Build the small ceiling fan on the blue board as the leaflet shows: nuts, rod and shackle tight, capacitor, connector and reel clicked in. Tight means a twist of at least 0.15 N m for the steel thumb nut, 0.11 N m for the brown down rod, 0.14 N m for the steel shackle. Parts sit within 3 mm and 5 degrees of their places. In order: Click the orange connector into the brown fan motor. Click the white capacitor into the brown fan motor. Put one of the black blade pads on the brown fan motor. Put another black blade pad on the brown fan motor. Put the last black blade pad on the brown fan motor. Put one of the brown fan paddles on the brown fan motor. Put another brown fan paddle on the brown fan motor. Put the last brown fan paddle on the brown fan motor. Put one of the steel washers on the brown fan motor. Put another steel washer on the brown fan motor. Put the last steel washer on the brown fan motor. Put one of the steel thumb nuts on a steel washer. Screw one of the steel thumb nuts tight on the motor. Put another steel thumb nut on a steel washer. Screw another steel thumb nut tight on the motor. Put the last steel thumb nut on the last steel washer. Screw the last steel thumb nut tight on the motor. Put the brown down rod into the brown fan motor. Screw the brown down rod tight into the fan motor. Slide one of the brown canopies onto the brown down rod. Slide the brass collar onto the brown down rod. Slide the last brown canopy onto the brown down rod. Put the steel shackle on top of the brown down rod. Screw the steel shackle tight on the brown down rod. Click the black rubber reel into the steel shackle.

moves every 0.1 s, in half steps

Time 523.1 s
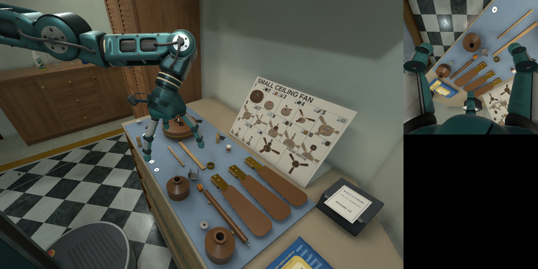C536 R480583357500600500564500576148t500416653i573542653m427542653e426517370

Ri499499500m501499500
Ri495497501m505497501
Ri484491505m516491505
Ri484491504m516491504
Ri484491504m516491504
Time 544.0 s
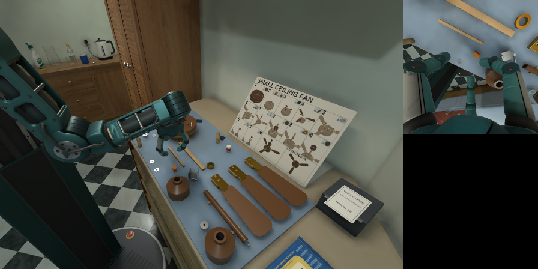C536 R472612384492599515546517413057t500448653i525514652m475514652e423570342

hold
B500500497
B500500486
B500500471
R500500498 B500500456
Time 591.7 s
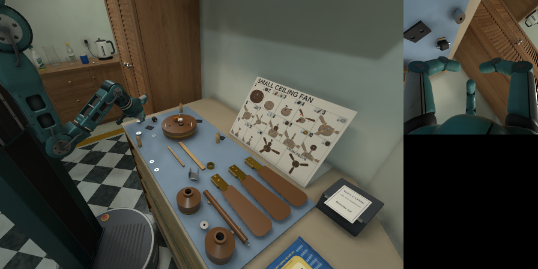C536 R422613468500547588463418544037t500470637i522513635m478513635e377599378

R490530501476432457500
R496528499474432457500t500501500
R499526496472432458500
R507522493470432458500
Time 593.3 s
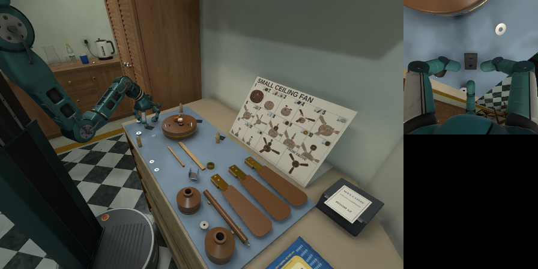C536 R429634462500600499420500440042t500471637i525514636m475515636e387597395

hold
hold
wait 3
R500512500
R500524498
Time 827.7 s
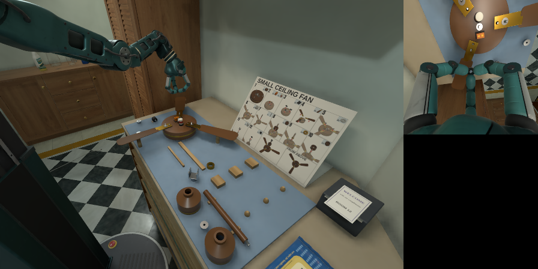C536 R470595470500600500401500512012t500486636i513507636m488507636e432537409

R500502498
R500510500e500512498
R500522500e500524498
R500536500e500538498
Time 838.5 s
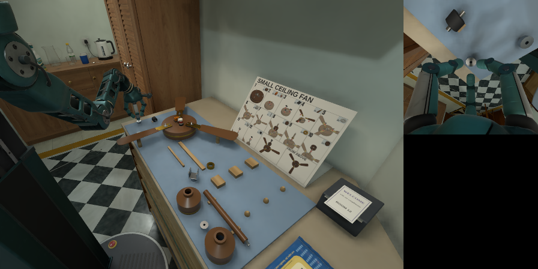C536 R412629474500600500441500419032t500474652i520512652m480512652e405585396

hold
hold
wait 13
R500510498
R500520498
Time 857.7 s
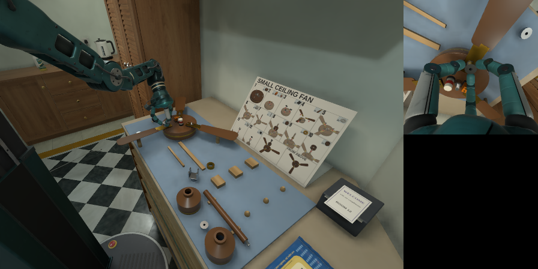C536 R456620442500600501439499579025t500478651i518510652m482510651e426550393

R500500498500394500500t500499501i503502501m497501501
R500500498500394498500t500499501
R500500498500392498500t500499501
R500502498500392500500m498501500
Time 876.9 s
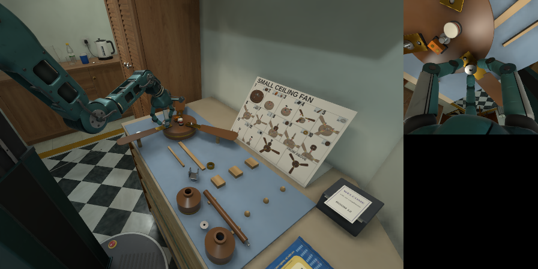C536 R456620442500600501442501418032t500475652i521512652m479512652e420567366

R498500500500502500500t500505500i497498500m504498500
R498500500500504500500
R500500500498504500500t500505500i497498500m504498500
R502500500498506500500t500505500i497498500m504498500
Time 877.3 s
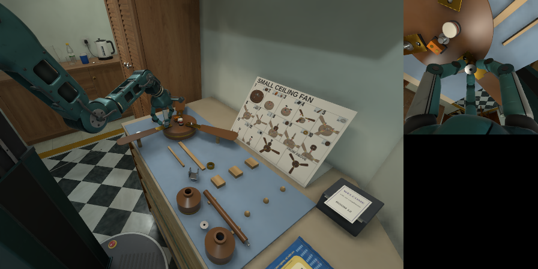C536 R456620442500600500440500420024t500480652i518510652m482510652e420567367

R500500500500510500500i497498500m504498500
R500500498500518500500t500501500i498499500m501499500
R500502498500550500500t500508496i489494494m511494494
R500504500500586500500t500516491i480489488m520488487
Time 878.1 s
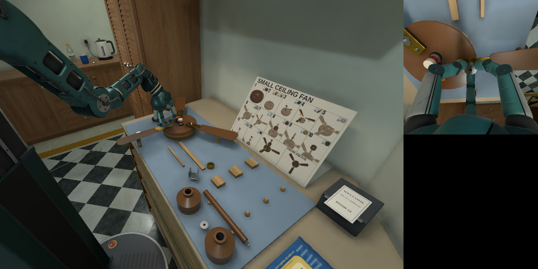C536 R456620442500600501401500513017t500483652i514508651m485508651e420562378

R500500500500606500500
R500500500498606500500m524486484
R500500500498608502500
R500500500500606502500t500522488i477486485m525485483
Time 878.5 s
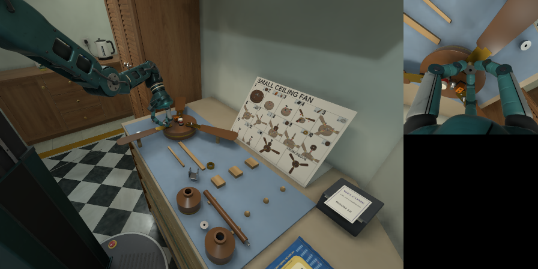C536 R456621442500600501439500579017t500483652i514508651m485508651e425551392

R500498500500606500500
R500498500498598500500i477486484m525484482
R500498498498562502500m525484482
R500498498500524502500i477486485m525484483
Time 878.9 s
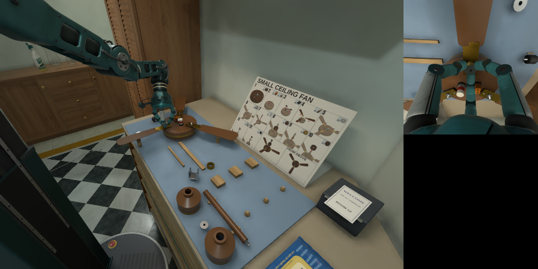C536 R456621442500600500491500600017t500483652i514508651m485508651e432539402

Ri477486485m524484483
Ri478486485m524484483
Ri478486485m524484483
Ri478486485m524484483
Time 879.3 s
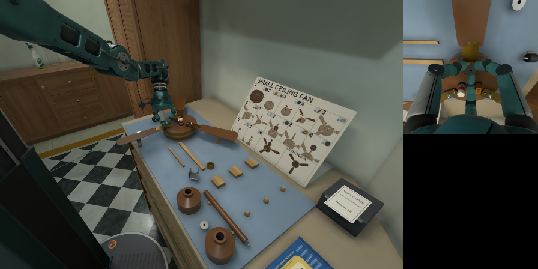C536 R456620442500600500492500600017t500483652i514508651m485508651e433539402

R500498498500498500500t500511495i488493494m513491493
R500498498500496500500t500501500i499500500m500500501
R500498498500494500500t500499500i501500500m499500500
R500498498500490500500t500499499i501501499m499501499
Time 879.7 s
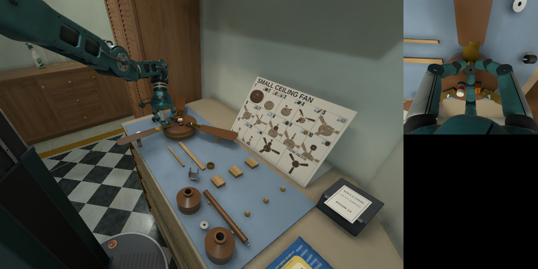C536 R456620442500600500490500599021t500481653i516509652m484509653e432539401

R500500500500466500500t500498499i501501499m499501499
R500500500500428500500t500498499i502501499m499501499
R500500500502402498500t500496500i502501500m498501500
R498500498502394498500
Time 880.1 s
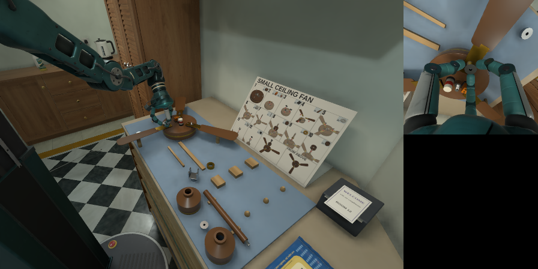C536 R456620442500600500447499585026t500478651i518510651m482510651e427548395

R498498498500392498500
R500500498500392500500i502501501m498501501
R500502500500394500500t500499501
R500502500500394500500i502501501m498501501
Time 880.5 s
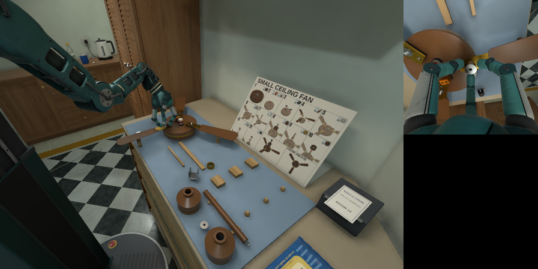C536 R456620442499600500401499512030t500476652i520511652m480512652e421559382

R500500498500394500500
R500500498502392500500
R500500498502394500500
R502500498502394500500
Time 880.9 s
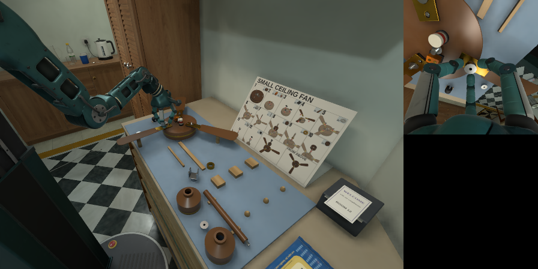C536 R456620442500600499422499438032t500475653i521512652m479512653e419566370

R502500500502416500500
R502500502502460500500
R500500500500490500500
hold
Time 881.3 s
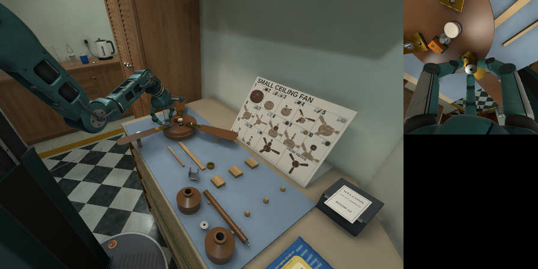C536 R456620442500600500442500419032t500475653i521512652m479512653e420567367

R500500498500500500500
hold
hold
R500500500500502500500t500505500i496498500m505497500
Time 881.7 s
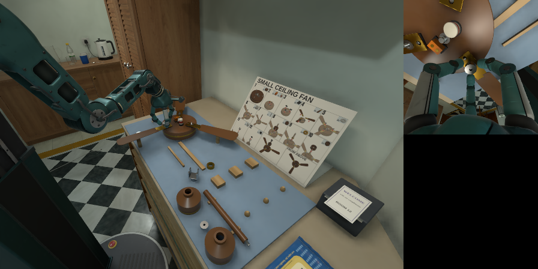C536 R456620442500600500442500418032t500475653i521512652m479512653e420567366

R500500500500504500500
R498500500500504500500t500505500i496498500m505497500
R500500500500506500500t500505500i496498500m504498500
R500502500500510500500t500505498i495497498m506496497
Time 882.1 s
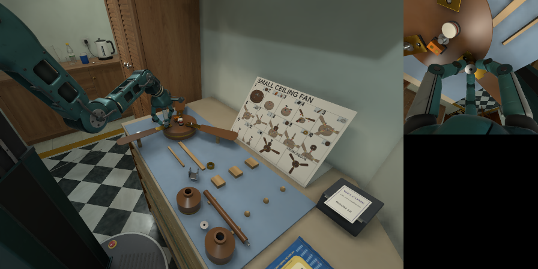C536 R456620442500600500439500421021t500481653i517510653m484509653e420567367

R500502500500518500500t500513493i484491490m517490489
R500502500500550500500t500519489i476486484m525486483
R500502500500586500500t500517491i480488487m521488486
R500500500500604500500t500518490i479488486m523487485
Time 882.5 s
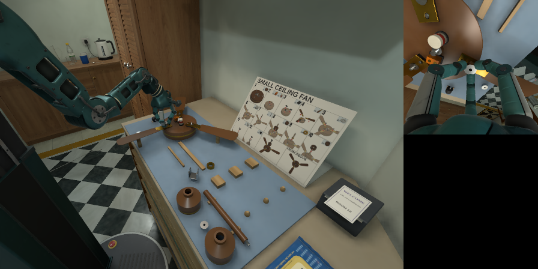C536 R456620442500600500410500455018t500482652i515509651m486508652e419566370

R500500500500608500500t500520489i477487485m524486483
R500500500498606500500m525486483
R500500500498606500500i477486484
R500500500500606500500t500521488m525485482
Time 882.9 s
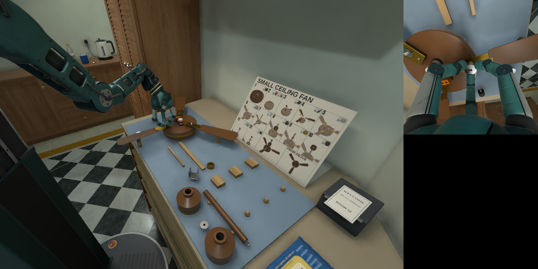C536 R456620442500600500405500532017t500482652i515508651m486508651e421560382

R500500500500606500500
R500500500500606502500
R500500500500606502500
R500500500498608502500i476486484m526485482
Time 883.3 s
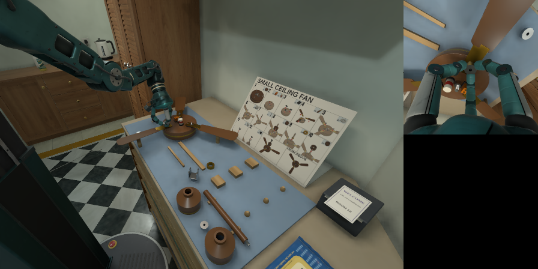C536 R456621442500600501447499585017t500483651i515508651m486508651e427548395

R500500498498600500500
R500498498498562500500t500522487i475485483m526484481
R500498498500522500500
hold
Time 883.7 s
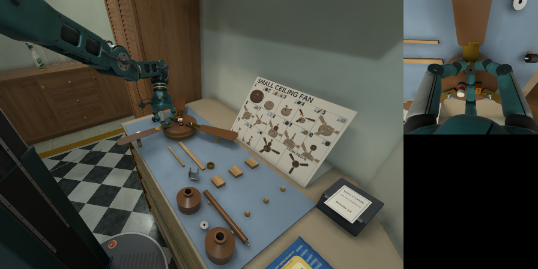C536 R456621442501600500492500600017t500483651i515508651m486508651e432539402

hold
hold
hold
Rt500512495i486492493m514491492
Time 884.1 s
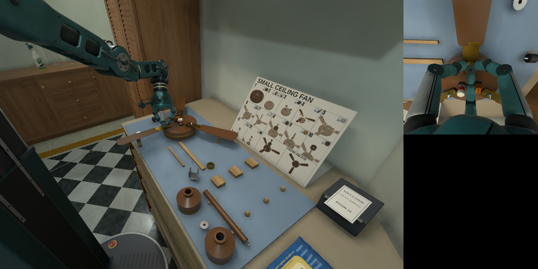C536 R456621442500600500491500600017t500483651i515508651m486508651e432539401

R500498498500496500500t500501500i499500500m500500501
R500498498500490500500t500499500i501500500m499500500
R500498498500482500500t500499499i501501499m499501499
R500500500500448500500t500498499i501501499m499501499
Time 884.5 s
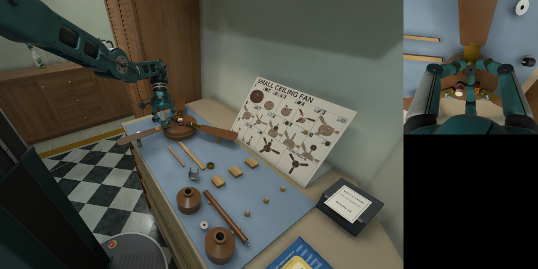C536 R456620442500600500484500599022t500481652i517510652m483510652e432541400

R500500500500414500500t500497499i501501499m499501499
R498500500500396500500t500497500i502501500m498501500
R498500500500394500500i501501500
R498500498500392498500t500499501i502501501m497502501
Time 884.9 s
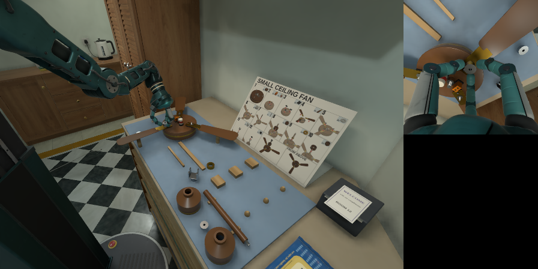C536 R456620442499600500425499566027t500477651i519511651m482510652e424552391

R500500498502392498500t500499501i502501501
R500500498502392500500t500498501i502501501
R500500498500394500500
R500500498500394500500m499501500
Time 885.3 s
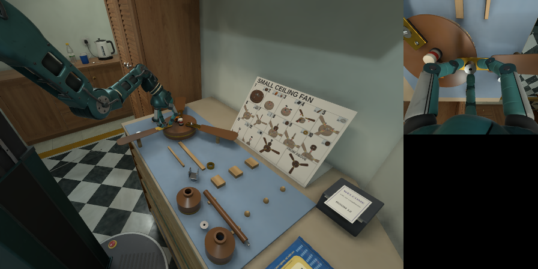C536 R456620442500600500402499482031t500476652i520512652m480512652e420563377

R500500498500394500500
R502502498502392500500
R502502500502400500500
R502500500502438500500i501501500
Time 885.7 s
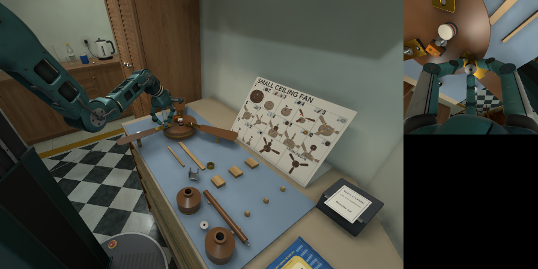C536 R456620442500600500439500421032t500475652i521512652m479512652e420567367

hold
R500500500500496500500
hold
hold
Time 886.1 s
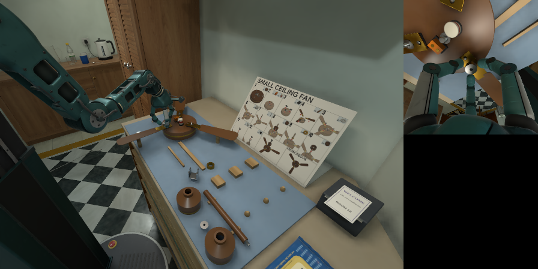C536 R456620442500600500442500418033t500475652i522512652m479512652e420567367

R500500498500502500500t500503500i499499500m502499500
R500500498500504500500t500505500i497498500m504498500
R500500498500506500500t500505500
R500500500500506500500t500505500i497498500m504498500
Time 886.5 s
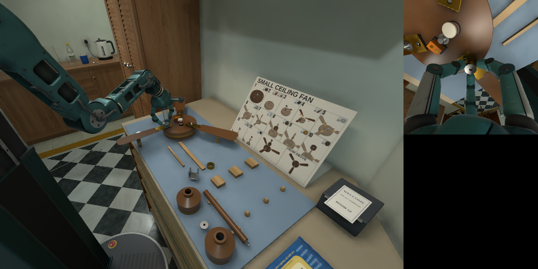C536 R456620441500600500440500420025t500480652i519511652m482510652e420567367

R500502500500508500500t500504500i497498500m504498500
R500502500500518500500t500500499i497498500
R500502498500552500500t500499500i496498501m500500499
R500502500500586502500t500506498i495497498m506496497
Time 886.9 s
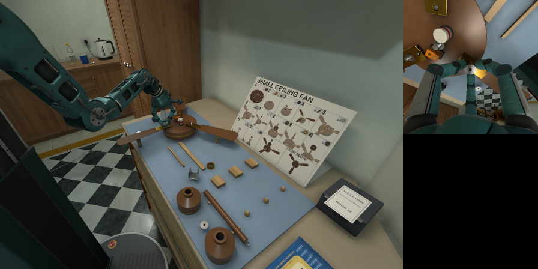C536 R456620441500600500420500439022t500480653i516509653m483510652e420567368

R500502502500602500500t500516494i485491491m516490491
R500502502498606500500t500523488i477487484m525485484
R500500500498608500500i477487484
R500500500500608500500t500519490i479488486m522487486
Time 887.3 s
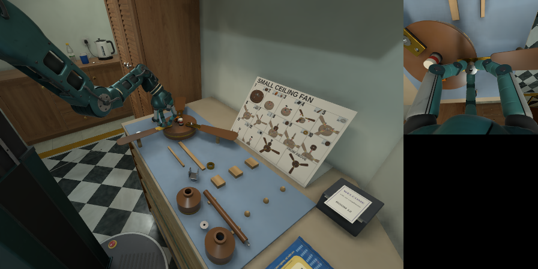C536 R456621442500600500401500513017t500483652i515509652m485508651e420562379

R498500498500606500500t500518491i481489487m520488487
R498500498500606500500t500517491i481489488m519489488
R498500500498606502500t500517492i482489489
R498498500498606502500
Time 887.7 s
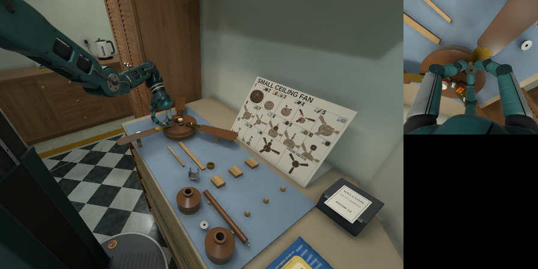C536 R457621442500600501439499579018t500483652i515509651m485508651e425551392

R498500500498606502500i481489488
R498500500498598500500
R498498498500564500500i482489489m519489489
hold
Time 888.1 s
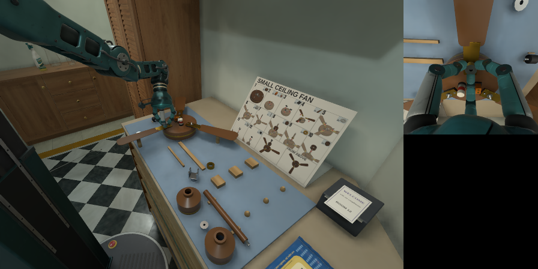C536 R457621442501600500492500600018t500483652i515509651m485508652e432539402

hold
Rt500516492i483489490m518490490
Rt500512494i487492492m514492492
Rt500504498i495497498m505497498
R498498500500494500500t500499500i501500500m499500500
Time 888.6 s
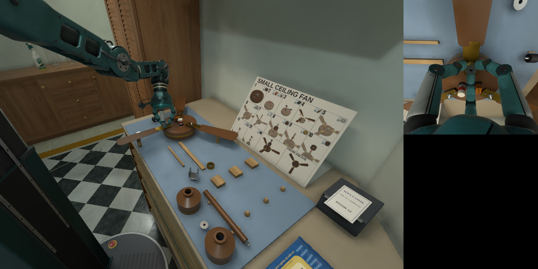C536 R456621442500600500492500600019t500482652i516509652m485509652e432539401

R498498500500490500500t500499500
R498498500500480500500t500499500i501501500m499501500
R500500500500448500500t500498499i502501499m499501499
R500500500500414500500t500495500i504503500m497502500
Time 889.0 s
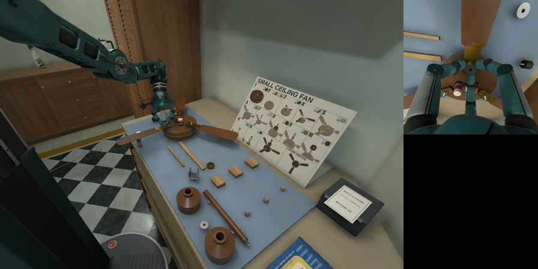C536 R456620442500600500472500596023t500480653i517510652m483510652e430543399

R500500500500396500500t500495500m496502500
R500500498500394500500
R500500498500392500500t500499500
R500500498502392498500
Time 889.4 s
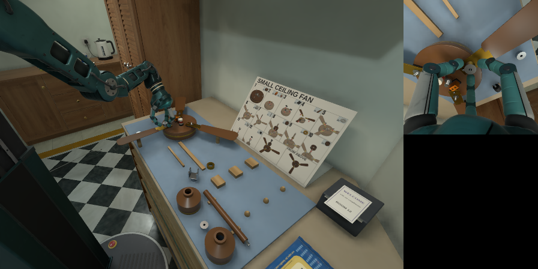C536 R456620442499600500418499558032t500475653i521512652m479512652e423555388

R500500498502394498500
R500500498500394500500
R500500498500394500500
R500502498502392500500
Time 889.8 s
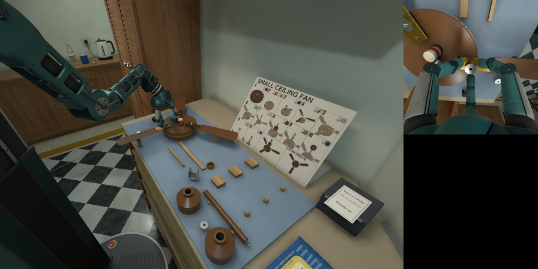C536 R456620442499600500402499482032t500475653i521512652m479512652e420564374

R500502498502394500500
R502500500502400500500
R502500500502436500500
R502500500
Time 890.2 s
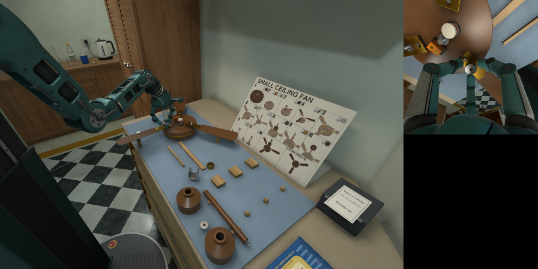C536 R456620442500600500439500421032t500475653i521512652m479512652e420567367

hold
R500500500500500500500
hold
hold
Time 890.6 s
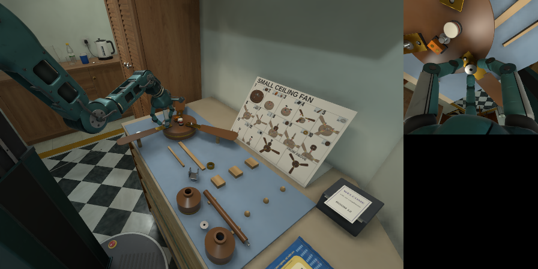C536 R456620442500600500442501418032t500475653i521512652m479512652e420567366

R500500500500502500500t500503500i499499500m502499500
R500500500500504500500t500505500i497498500m504498500
R498500500500506500500t500505500
R500500500500506500500t500505500i497498500m504498500
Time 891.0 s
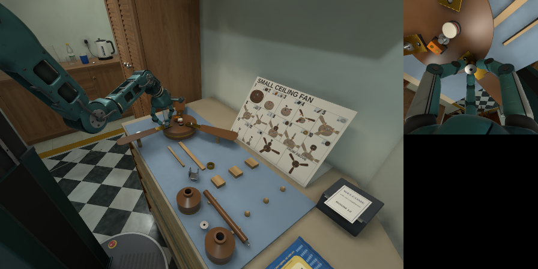C536 R456620442500600501440501420025t500480653i518511652m482510652e420567366

R500500500500508500500t500504500i497498500m504498500
R500502500498518500500i497498500
R500502498498552500500t500504498i496498498m504497498
R500502498500586500500t500511494i488493493m513492492
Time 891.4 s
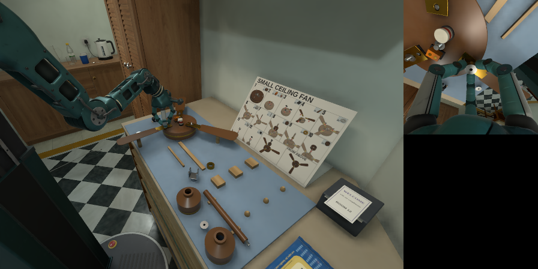C536 R456620442500600500421500439020t500482653i516509652m484509652e420566368

R500502498500602500500t500518491i480489488m520488487
R500502498500606500500t500518491i480488488m521488487
R498500498500608500500t500519490i478487486m522487486
R498500498498608500500
